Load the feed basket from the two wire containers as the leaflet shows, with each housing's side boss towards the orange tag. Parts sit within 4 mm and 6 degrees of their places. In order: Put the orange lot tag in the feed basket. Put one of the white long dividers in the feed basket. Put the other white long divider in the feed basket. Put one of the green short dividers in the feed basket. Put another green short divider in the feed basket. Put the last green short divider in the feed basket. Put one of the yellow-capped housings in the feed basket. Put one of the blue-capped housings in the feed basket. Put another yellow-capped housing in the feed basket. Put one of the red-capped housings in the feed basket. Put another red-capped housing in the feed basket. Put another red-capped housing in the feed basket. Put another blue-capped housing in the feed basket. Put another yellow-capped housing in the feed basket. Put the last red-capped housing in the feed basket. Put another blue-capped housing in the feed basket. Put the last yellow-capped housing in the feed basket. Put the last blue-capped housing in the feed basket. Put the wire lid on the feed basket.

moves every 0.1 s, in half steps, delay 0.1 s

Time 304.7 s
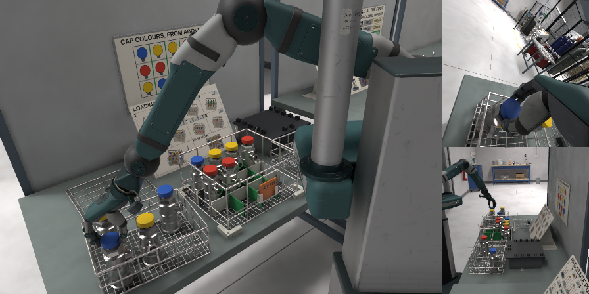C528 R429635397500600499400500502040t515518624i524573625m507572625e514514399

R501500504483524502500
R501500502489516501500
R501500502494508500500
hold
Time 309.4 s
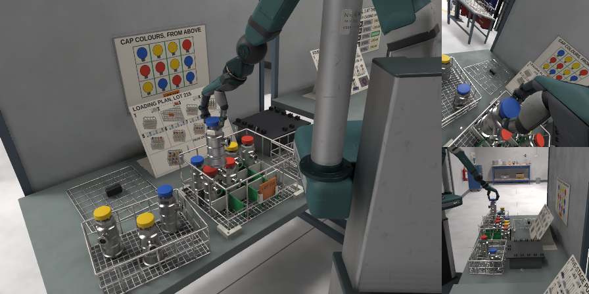C528 R496589466493599492431501572037t515519624i524572626m506571625e568470416

R577498579500526498500
R577498581500526498500
R577498581502526499500
R577498581502524499500
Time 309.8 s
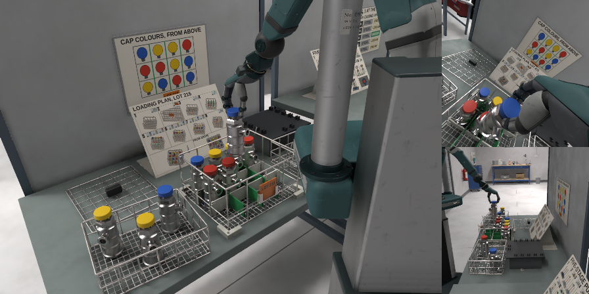C528 R514589484492600494447501585037t515519624i524572626m506571625e573469421

R577498579502524499500
R576498577500524498500
R564498565500520498500
R551496552502514499500
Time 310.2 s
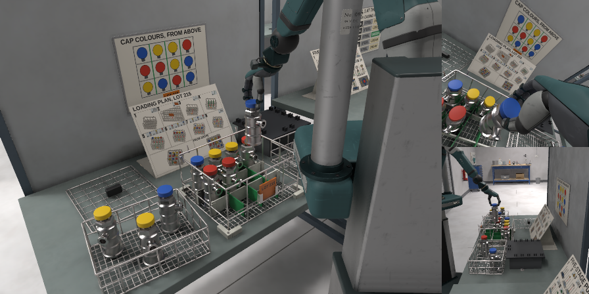C528 R529589499492600496463501593037t515519624i524572626m506571625e576470426

R535498533502508499500
R518498517500504500500
R509498506500502500500
hold
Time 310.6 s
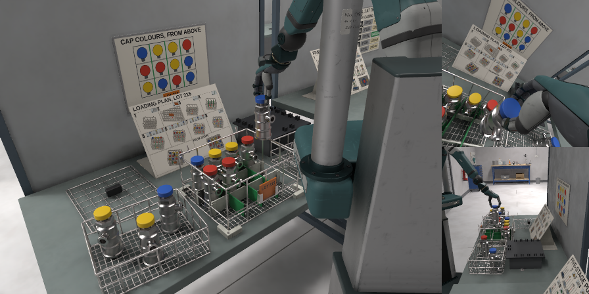C528 R535589505492600497468501595037t515519624i524572626m506571625e577471428

R502496500
hold
hold
hold
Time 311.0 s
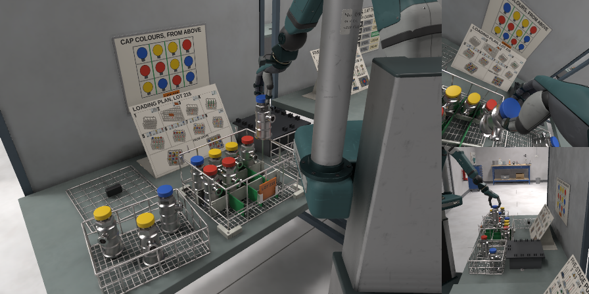C528 R535589505492600497468500595037t515519624i524572626m506571625e577471428

hold
R500504500500502502500
R500516500
R500534500498504501500
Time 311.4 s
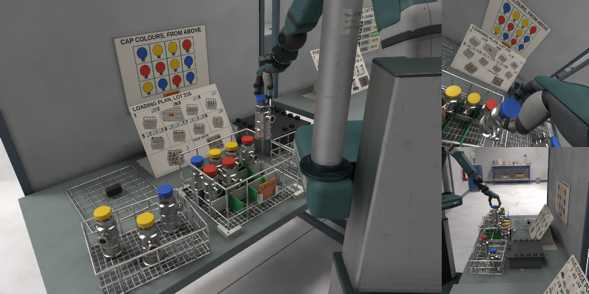C528 R535589505491600497469500595037t515519624i524572626m506571625e577471428

R498552500497504503500
R498568500
R500576500500502502500
R500578500
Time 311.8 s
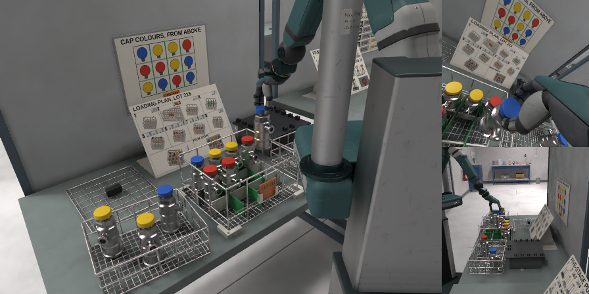C528 R535603505490599496471501596037t515519624i524572626m506571625e572478439

R500578498500500500500
R500576498
R502572500
R502564500
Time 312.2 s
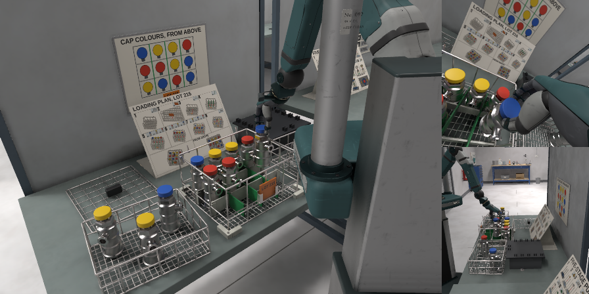C528 R535621505490599495472501596037t515519624i524572626m506571625e566488452

R500554498
R500540498
R500528500
R500518500
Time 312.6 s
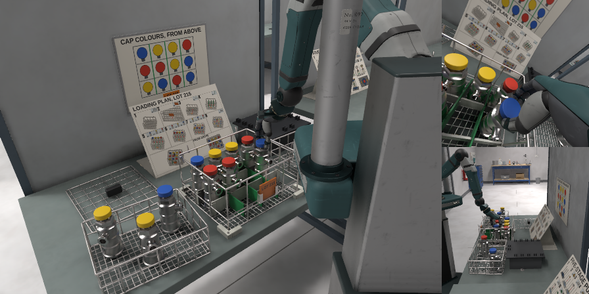C528 R535631505490599495472501596037t515519624i524572626m506571625e563495457

R500512498
R500506500
hold
hold
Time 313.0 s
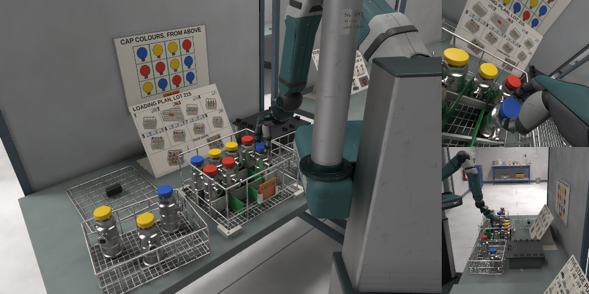C528 R535634505490599496472501596037t515519624i524572626m506571625e562498459

hold
hold
R500498500
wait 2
Rt501523494i499487497m499492498
R500498500
hold
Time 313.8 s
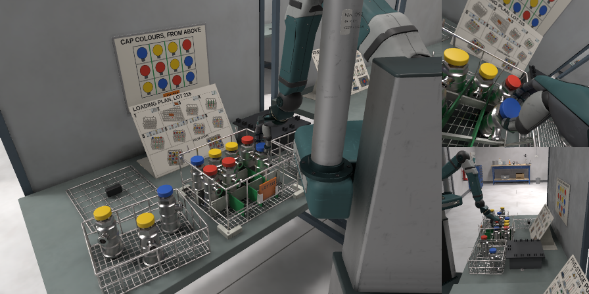C528 R535634505490599496472501596037t515519624i524572626m506571625e563497459

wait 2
R500500500t502516497i499491498m500494498
R500502500t501505500i500497500m500498500
R500504498t500499500i500501500m500501500
Rt500497500i500504500m500504500
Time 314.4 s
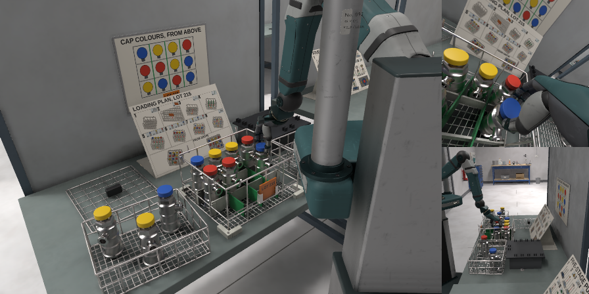C528 R535635505490599496472501596039t514518624i525572626m506571625e562498459

Rt500496500i500506500m500506500
Rt501495500i499507500m500508500
Rt501497500i499504500m501505500
Rt501500500
